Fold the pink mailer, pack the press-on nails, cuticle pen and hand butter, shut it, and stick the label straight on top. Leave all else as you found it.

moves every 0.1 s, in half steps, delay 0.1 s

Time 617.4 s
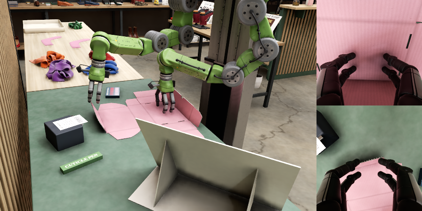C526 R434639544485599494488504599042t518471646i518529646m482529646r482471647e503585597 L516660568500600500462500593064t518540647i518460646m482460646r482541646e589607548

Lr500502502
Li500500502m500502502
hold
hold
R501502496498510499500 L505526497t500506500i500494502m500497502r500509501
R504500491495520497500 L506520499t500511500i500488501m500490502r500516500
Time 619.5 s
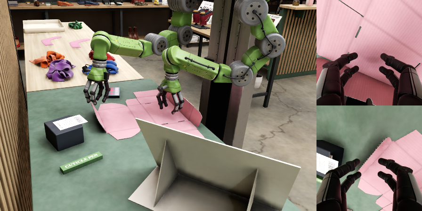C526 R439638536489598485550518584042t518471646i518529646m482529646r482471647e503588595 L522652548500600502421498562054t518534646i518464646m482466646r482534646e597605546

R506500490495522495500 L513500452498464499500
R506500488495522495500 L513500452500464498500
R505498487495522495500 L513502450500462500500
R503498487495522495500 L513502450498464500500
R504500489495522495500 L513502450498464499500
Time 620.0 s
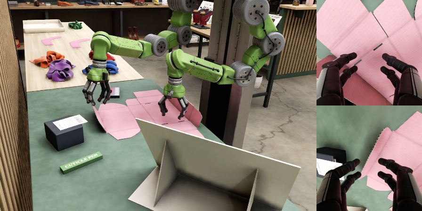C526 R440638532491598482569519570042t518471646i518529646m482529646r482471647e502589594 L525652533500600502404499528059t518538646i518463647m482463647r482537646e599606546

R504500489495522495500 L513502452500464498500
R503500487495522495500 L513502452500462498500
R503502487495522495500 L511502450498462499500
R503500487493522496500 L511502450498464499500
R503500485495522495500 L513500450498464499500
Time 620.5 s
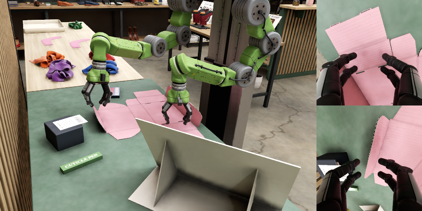C526 R440638528492597479583519553042t518471646i518529646m482529646r482471647e502590593 L528653519500600502400500493059t518538646i518463647m482463647r482537646e598607546

R501502485495522495500 L513500452500462498500
R501502485494522493500 L513498450500462498500
R501502487494520493500 L512498454498466499500
R503500493497512497500 L508498473498480499500
R502500500
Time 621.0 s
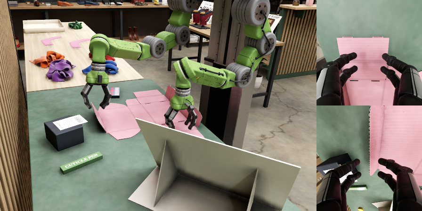C526 R440639524493597477592516537042t518471646i518529646m482529646r482471647e500590591 L531652507501600502406502465059t518538646i518463647m482463647r482537646e595607545

L502498500
hold
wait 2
R502498501
R504496501 L500500502
hold
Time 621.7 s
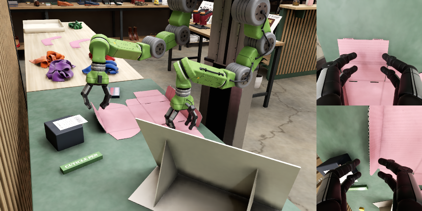C526 R440639524493597477592516536042t518471646i518529646m482529646r482471647e501590591 L531652507501600502407502464059t518538646i518463647m482463647r482537646e595607545

hold
hold
R498518500t500505500i500495500m500495500r500506500 L502522500
R498536499t500510500i500489500m500489500r500510500 L502542500
R500542500t500505499i500492498m500492498r500508498 L502542501
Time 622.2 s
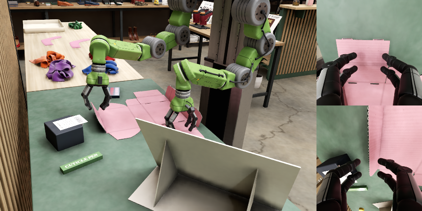C526 R440643524493597477592516536033t518476646i518525647m482525646r482476647e500592591 L531657507502600502407502464059t518538646i518463647m482463647r482537646e595609545

R505536503t500501500i500499500m500499500r500501500 L502530501500500502500
R510532506498502500500t500503500i500497500m500497500r500503500 L505524503
R512530506t500505499i500494499m500494499r500506499 L507526504
R513520505500500500500t500512496i500483494m500483494r500517494 L507528504r500502501
R515506503t500502501i500498501m500498501r500499501 Lt500501501
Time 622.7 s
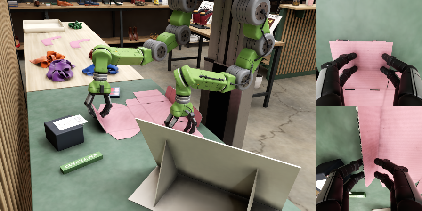C526 R442651525493597476592516536014t518484645i518514644m482514644r482484645e502595592 L531660507500600501407500464058t518537646i518462646m482463646r482537646e596610545

R517502504t500501502i500500503m500500503 Lt500502501
R520502506501500498500t500500502i500502503m500502503 Lr500503502
R520498506i500500501m500500501r500501500 Li500500502
R518498506t500509497i500488495m500488495r500515495 Lt500503501r500504502
R513500503t500517492i500477488m500477488r500527488 Lm500500501
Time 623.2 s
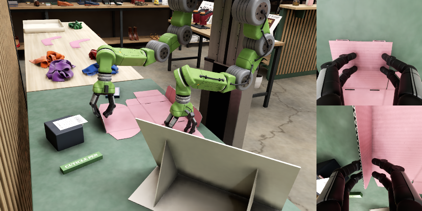C526 R446651527493597477592515536013t518485647i518514646m482514646r482482647e505597594 L531660507500600501407500464058t518536646i518462646m482462646r482536646e596610545

Rt500521489i500472484m500472484r500530484
Rt500513493i500482490m500483490r500520490 Lt500503501i500500502r500505502
Rt500513493 Lt500504501m500499501
Rt500514493i500481490m500482490r500520490
Ri500481489m500482489 Li500500502m500499501
Lr500506501
hold
Lt500504500m500498501
Li500499502
R500498498 Lt500505500r500507501
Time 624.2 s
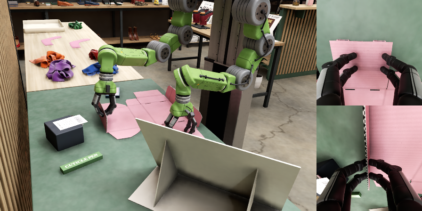C526 R448651527493597477592515536000t518491644i518505642m482504642r482491643e506597595 L531660507500600501407500464058t518537647i518463646m482463647r482537646e596610545

R501476498 Lr500507502
R502450500499500502500 Lm500497501
R506432501499500504500 Lt500502501
R513424503499500504500 Li500499502r500508502
R517414504497500507500
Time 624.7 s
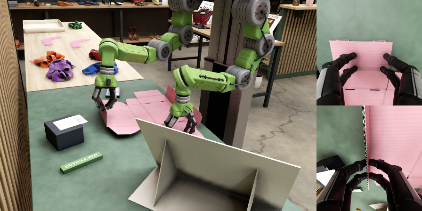C526 R449640528491597476592517536000t518492644i518505642m482504642r482491643e508594596 L531660507500600501407501464062t518540647i518462647m482463647r482536646e595610545

R522406507497500507500i500480488m500481488e513484505 Lt501500500r500509502e507506504
R536406512497498507500 Lt500499500
R549414517497498507500 Lr500510502
R556418522499500506500 Lt500498500
R563422522497500507500
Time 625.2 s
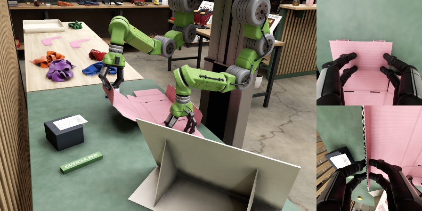C526 R458616532485595473590525535000t518492644i518505642m482504642r482491644e515590600 L531660507500600501407501464062t519540647i518462647m482463647r482536647e595610545

R571434525496500511500 Lt500497499r500511501
R578446527497498513500 Lm500497500
R583452530497498515500
R585456532495500515500 Lr500511501
R590470533495500513500t500513493i500480487r500519491
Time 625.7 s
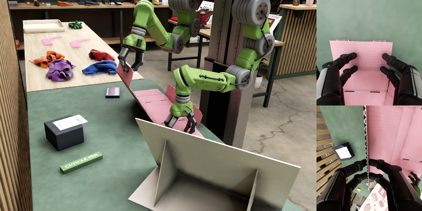C526 R478600539473591469586538534000t518492644i518505642m482504642r482491644e529590613 L531660507500600501407501464058t519537646i518463647m482462647r482537646e595610545

R592484532495500513500 Li500498502r500511502
R594492534497500513500 Lr500511502
R594494534497500513500 Lm500497500
R594502534496500511500 Li500497501r500512502
R592514532498500509500
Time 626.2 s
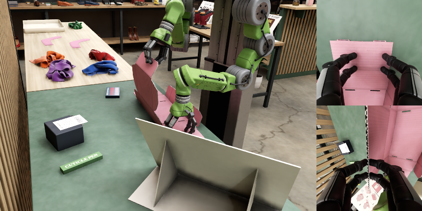C526 R503596549460584464580551531000t518491644i518504642m482504642r482491644e535593632 L531660507500600501407501464058t519537646i518463646m482461647r482537646e595610545

R590524533497500507500m500479487r500518491 Li500496502
R590530533497500507500
R588534533499500506500 Lm500499501
R576532528501500504500m500478486r500517492 Li500495502
R515512503501500498500 Lm500500501
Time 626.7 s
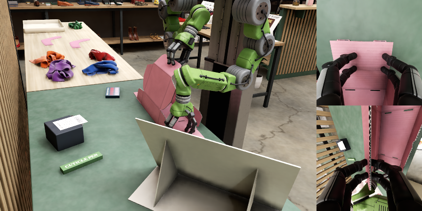C526 R527602559453579461575559530000t518491644i518504642m482505643r482492643e524592640 L531660507500600501407500464057t519537646i518464646m482461647r482538646e596610545

R447486475502500491500
R414474464504502491500 Li500494502r500512502
R408474464504502491500
R405478462504500491500i500480487m500477485r500516493
R403484461504500489500 Li500493502
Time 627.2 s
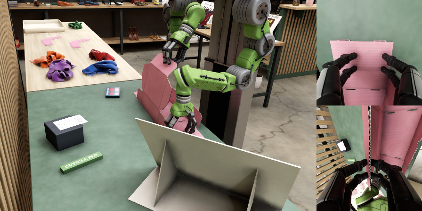C526 R513597553458583463578554531000t518491644i518504642m482505643r482492643e534595633 L531660507500600501407500464057t519537646i518464646m482461647r482538646e596610545

R403492461503500487500 Lm500501500
R403500461505500487500 Li500492502
R403506461505500487500
R403512461505500487500
R405524462505500487500 Li500491502
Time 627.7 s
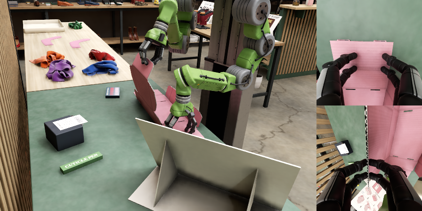C526 R491597544468589467584543533000t518491644i518504642m482504642r482491644e533592618 L531660507500600501407500464057t519537646i518464646m482461647r482538646e596610545

R408534464505502487500t500513494m500480486r500519491
R410540465505502487500 Lm500502500
R417540468506500488500t500510496i500484491m500484491r500515494 Li500491502
R446526480503500493500t500503498i500494497m500495497r500505498 Li500490502
R477508491t500499500i500501500m500501501r500500499
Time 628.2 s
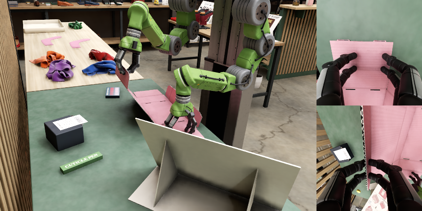C526 R467607535481594473590528535000t518491644i518504642m482503641r482490645e518590602 L531660507500600501407500464058t519537646i518463646m482461647r482537646e596610545

Rt500499499i500501500m500502500r500499499 Lm500503500
Rt500498500i500501500m500502500r500499500
Rt500498500i500501500m500502500r500499500 Lr500514502
Rt500498500i500501500r500499500
Rt500499500m500501500r500499500 Li500490503
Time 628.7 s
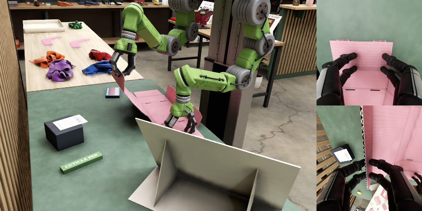C526 R466607535481594472590528534003t518488644i518507643m482506642r482487645e518591601 L531660507500600501407500464058t519537646i518463646m482462647r482537647e596610545

hold
Li500489503m500503501
Li500489502m500501500
Lm500499500
hold
Li500488502r500515502
Lm500499500
R499502496 Lr500515501
R498504492 L507530503r500516501
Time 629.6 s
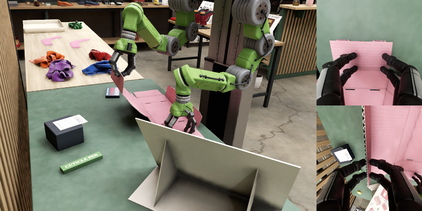C526 R466607535481594472589528534005t518487644i518508643m482507642r482487645e518591601 L531660507500600501407500464058t519537646i518463647m482463647r482537647e596610545

hold
hold
hold
R488474494 Lr500517501
R475450487501500498500t500498503i500505504m500506505r500499502 Li500488501
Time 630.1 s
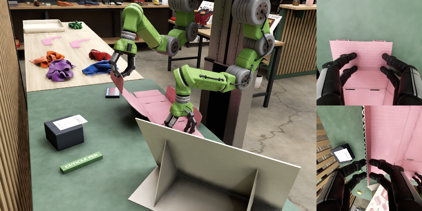C526 R466607534481594472590528535005t518487644i518508643m482507642r482487645e517589600 L531660507500600501407500464058t519537646i518463647m482463647r482537647e595610545

R454458480506500490500t500500503i500504504m500505505r500501502
R443480474509500486500t500501502
R459494481508500490500t500505498i500494498m500494498r500507498 Li500487501r500517500
Rt500501500i500499500m500500499r500502500
R498502499500500500500i500501500m500501500 Lr500518501
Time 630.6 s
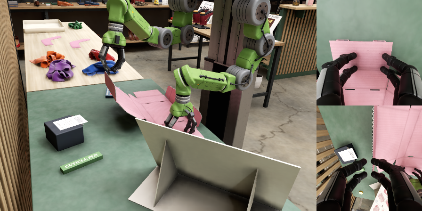C526 R456599530489597478591519536004t518489646i518509646m482509646r482489646e507579592 L531660507500600501407500464059t519537646i518462646m482462646r482537646e595610545

R502500500t500499501i500503501r500498501 Lt500501501r500518501
R496502501 Lr500517501
R466516514506502501500 Li500488502
R433532530514502499500 Lr500514501
R418542537516502498500 Li500488502
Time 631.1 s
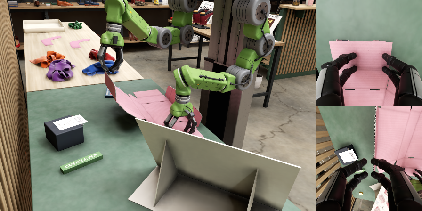C526 R451601532488597480592518536007t518488647i518511646m482512646r482488647e504578592 L531660507500600501407500464059t519538647i518462646m482462646r482543646e596610545

R418544535516504500500 Lr500510501
R432558518 Lr500509501
R449576500504500501500
R467590491 Lm500501500r500508501
R481596490e500542502 Lr500507502e505504503
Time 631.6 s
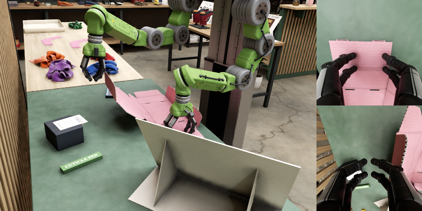C526 R433617538490599490592513536007t518488647i518511646m482512646r482488647e495583590 L531660507500600501407500464059t519537647i518462646m482462646r482542646e596610545

R494600493 Lt499502500r500506502
R501600496 Lr500505502
R501602498 Li500490503r500505502
R503596497 Lt501500500m500502501r500504502
R528562498 Lt501499500
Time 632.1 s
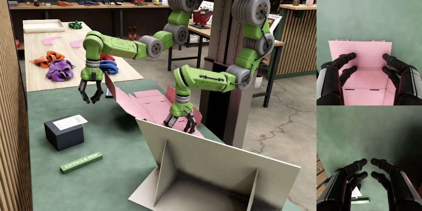C526 R431644537490599490592513536007t518488647i518512646m482512646r482488647e497594592 L530660507499600501407500464062t518539647i518461647m482462646r482541647e596610545

R558520501496500501500 Lm500501500r500503501
R568474509 Li500492502m500500499
R566442518496500499500 Lr500503501
R567432524495500497500 Lm500499500
R574438526494498493500 Li500493501r500501501
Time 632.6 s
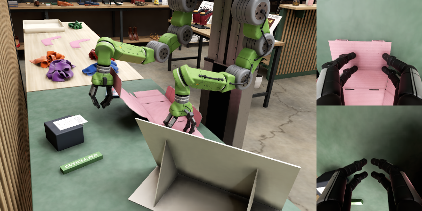C526 R444643539489599487592515536007t518488647i518512646m482512646r482488647e507598597 L530660507500600501407500464061t519538647i518461647m482463646r482541647e595610545

R580454529494498491500
R587472531495500487500 Lr500500501
R592488534497500486500
R592500534499498486500 Li500494502r500499501
R592512534499498488500 Lr500498501
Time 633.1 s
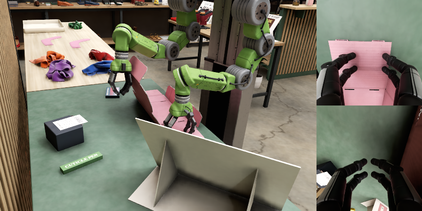C526 R468632549497598481593510535007t518488647i518512646m482512646r482488647e523599611 L530660507500600501407500464061t519538647i518460646m482462647r482541647e595610545

R592520532499498488500 Li500495502
R587534531502500489500 Lr500497501
R580550529504500491500 Lr500496501
R571566525504500493500 Li500496502
R564570520503500497500e538516551 Lr500495501
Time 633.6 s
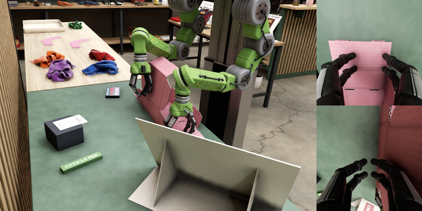C526 R491640558505598482593502536007t518488647i518511646m482512646r482488647e537604625 L530660507500600501407500464061t519538647i518461646m482462647r482541647e595610545

R555556518
R549538517502500500500i500502501 Lr500494501
R536528512i500503501 Li500497502r500493501
R524526507i500506502
R515524503i500510503 Li500498502r500493501
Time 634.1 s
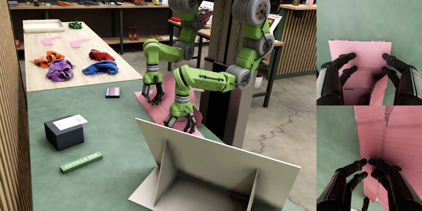C526 R503651562505598484593501536000t518488647i518504644m482511646r482488647e542605634 L530660507500600501406500465061t519538647i518460647m482462647r482540647e595610545

R509524502i500513505 Lr500492501
R506526501i500516506m500504501 Lm500501500
R506528501i500518507m500504502 Li500499502r500491501
R506530501i500520507m500505502
R504530501i500521507 Li500500502
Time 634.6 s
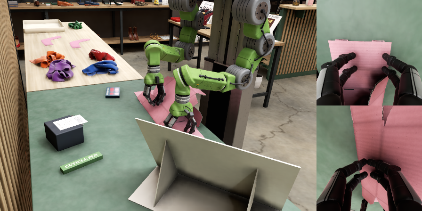C526 R504652563506599484593500536000t518488647i518503644m482509645r482488647e542605634 L530660507500600501406500465061t519538647i518460647m482462647r482540647e595610545

R504530501i500523507m500506502 Lr500490500
Ri500524507
Ri500525507 Li500501502r500489500
Ri500526507m500506503
Ri500527507 Lr500488500
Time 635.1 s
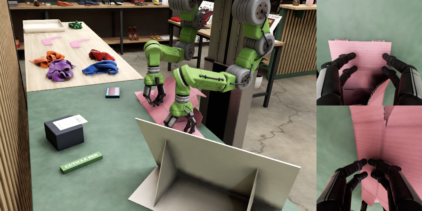C526 R504652563506599484593500536001t518488647i518505644m482511646r482488647e542605634 L530660507500600501406500465061t519538647i518460647m482462647r482540647e595610545

Ri500528507 Li500502502
R500518498i500529508 Lm500501500r500487500
R482490492i500530508m500506502 Li500503502
R463462484i500530508
R449442477496500499500m500499499 Lr500490500
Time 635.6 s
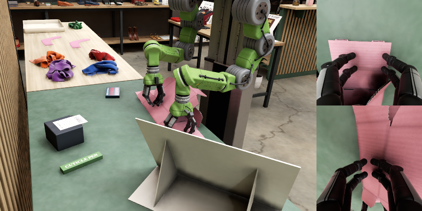C526 R501650562506599484593500536018t518488647i518522650m482516648r482488647e540605631 L531660507500600501407500464062t519538647i518460647m482462647r482536647e595610545

R441438475i500508501m500496499 Li500504502
R434446474497500503500i500498499m500496499
R430456471i500489498m500497499 Li500505501m500499500r500492500
R427462470497500505500i500482496 Li500506501
R434470472497502505500i500482496
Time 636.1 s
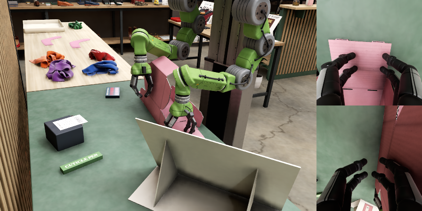C526 R484636555506598482593501537024t518488647i518528651m482512647r482488647e530600618 L531660507500600501407500464062t519538647i518460647m482462647r482536646e595610545

R461484484 Li500507501r500493500
R488496493500500502500i500493498
Ri500497499 Li500508501r500494500
R501500498
Li500509501r500495500
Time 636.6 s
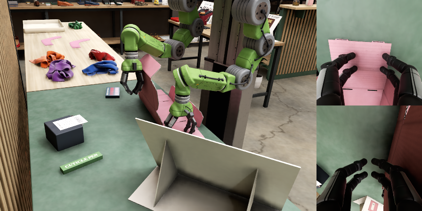C526 R477633552504598481593503536008t518488647i518512647m482512647r482488647e526599615 L531660507500600501407500464062t519538647i518460646m482462646r482536646e595610545

Lt499501499i500508501m500498500r500496500
R470500503502500501500 L509526504t499507500i500502502m500492500r500503501
R428496510505500505500t500499500m500501500 L507522504t499514500i500495502m500485500r500510502
R403496516505500505500t500494500i500506500m500506500r500494500 L505518503t500511500i500492502m500484500r500512502
R398500521503500505500t500488500i500512500m500512500r500488500 L502516501t501507500i500489502m500493500r500513502
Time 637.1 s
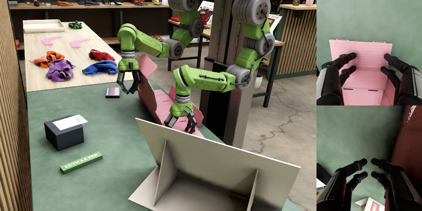C526 R468632554502598483593505537009t518488647i518512647m482512647r482488647e520596611 L531660507501600501407501464070t518548647i518461647m482453647r482538646e595610545

R403512533501496504500t500484500i500516500m500516500r500484500 L500512502t501501500i500487501m500500499r500516501
R407520542499494504500t500483500i500518500m500518500r500482500 L501510504t500499500i500486501m500503500r500518500
R410526547495492503500t500483500i500518500m500518500r500481500 L503506503i500485500r500518499
R411528549495492503500t500483500i500518500m500518500r500482500 L503502503i500487499r500515499
R413528549495492503500r500487500 L503482503t500499500i500490499r500503499
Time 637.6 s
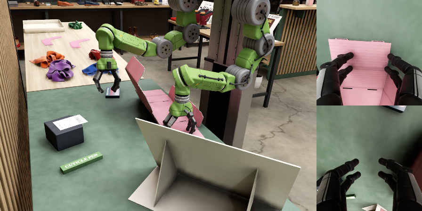C526 R442637564501598481591506541056t518463647i518535647m482536647r482464647e506595609 L530660507501600502407502464084t518550646i518450648m482450646r482554647e595610545

R415526548495492503500 L502456501t500497500i500492499m500501500r500501500
R413526549493492504500 L500436500t500492500i500505499m500507500r500492500
R411526549493492506500 L498430499t500489500i500511500m500512500r500487500
R413526549495492505500 L495430495t500492500i500511500m500512500r500487500
R415526548495492505500e464494506 L492432494i500512500m500505500r500487500e483450490
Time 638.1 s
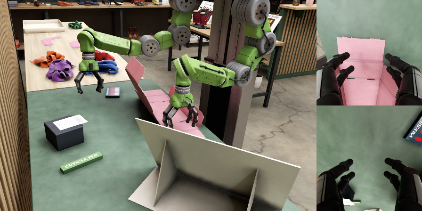C526 R418644576502597476587510548075t518454647i518545647m482545647r482455647e489592611 L530646507500600502407501464074t518541646i518450647m482459647r482548646e593603544

R440520534497494503500 L495452495i500512500m500504500r500489500e488456493
R475508516 L500480498t500497500i500510500r500495500
R497500503 Li500505500r500496500
Lt500497500i500504500m500505500r500495500
R504498499 Lt501500500i500501500m500501500r500499500
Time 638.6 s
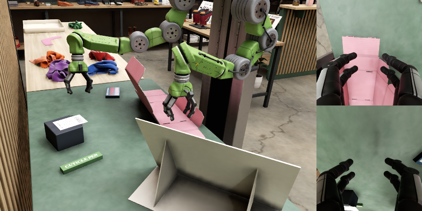C526 R407647582502597475585512551075t518454647i518545647m482545647r482455647e482590613 L529638506501600502407501464057t518536646i518463647m482464647r482537646e592597543

Lt500499500i500501500
Lr500501500
R504500501 L502502500
hold
R504498501 L504500499
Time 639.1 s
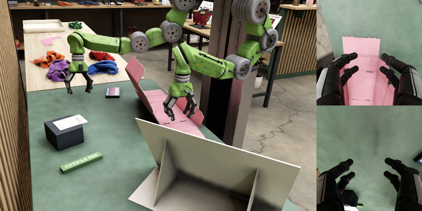C526 R408648582502597475585512551075t518454647i518545647m482545647r482455647e483590613 L529638506501600502407502464055t518535646i518464647m482465647r482535646e592597543

hold
hold
B499501499
B494505497
B485511493
